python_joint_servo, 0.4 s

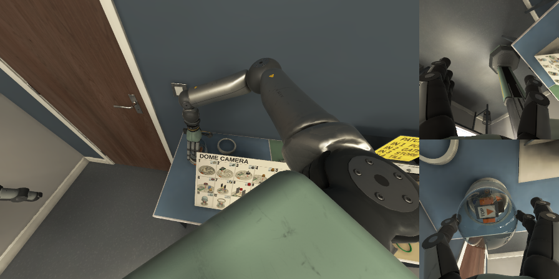R joints 92 31 -117 85 -66 5 7, 553 -218 114, -5 -2 -100, -73 68 2, 95, tips 0 -60 145, 23 78 145, 0 53 147, -23 87 141. L joints 162 53 -133 128 -84 41 -118, 382 301 466, 0 0 -100, 0 -100 0, 126, tips 0 76 145, 23 -74 147, 0 -74 147, -23 -74 147. Torso joints 860. Base. Camera 120 -38 758, 53 -32 -78, -52 -86 0
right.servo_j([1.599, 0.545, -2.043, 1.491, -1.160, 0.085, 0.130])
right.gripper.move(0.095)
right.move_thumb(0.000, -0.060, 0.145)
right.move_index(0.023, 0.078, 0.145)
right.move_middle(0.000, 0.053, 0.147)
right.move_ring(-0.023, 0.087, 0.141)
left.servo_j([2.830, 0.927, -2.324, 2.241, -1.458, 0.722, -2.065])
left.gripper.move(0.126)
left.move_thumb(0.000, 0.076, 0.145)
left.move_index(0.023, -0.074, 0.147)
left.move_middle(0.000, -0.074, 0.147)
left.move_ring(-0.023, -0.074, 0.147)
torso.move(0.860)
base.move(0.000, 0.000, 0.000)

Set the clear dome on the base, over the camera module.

right.servo_j([1.543, 0.524, -2.054, 1.441, -1.119, 0.060, 0.112])
right.gripper.move(0.080)
right.move_thumb(0.000, -0.047, 0.146)
right.move_middle(0.000, 0.034, 0.146)
right.move_ring(-0.023, 0.089, 0.140)
left.servo_j([2.831, 0.928, -2.324, 2.242, -1.459, 0.723, -2.064])
